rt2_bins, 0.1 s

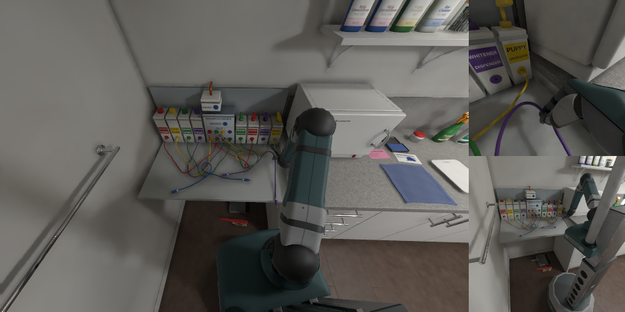R 608 -202 892, 51 34 -79, 38 -91 -14, 0, tips 10 42 124, 17 48 125, 6 45 63. Base. Head -10 49. Camera 14 161 1660, 64 -11 -76, -17 -99 0

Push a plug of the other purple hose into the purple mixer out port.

0 130 128 129 137 130 120 254 128 128 128 128 128 128 128 128 128 128 128 128 128 128
